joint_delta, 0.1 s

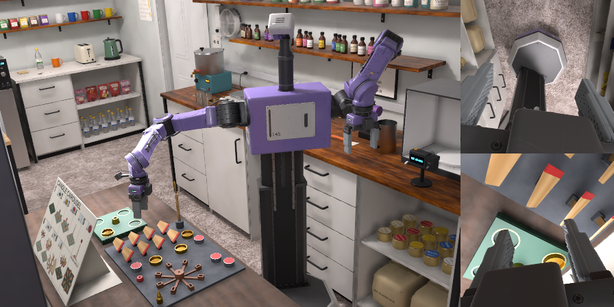R joints 112 118 65 105 -72 -106 -51, 290 -620 124, -1 -8 -100, 96 -28 1, 58. L joints 166 28 29 113 -9 -84 77, 424 183 357, 0 0 -100, 25 -97 0, 94. Torso joints 830. Base. Camera 1908 -370 987, -92 6 -38, 9 99 -7

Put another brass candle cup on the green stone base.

R465491539621532449597500 B500500500
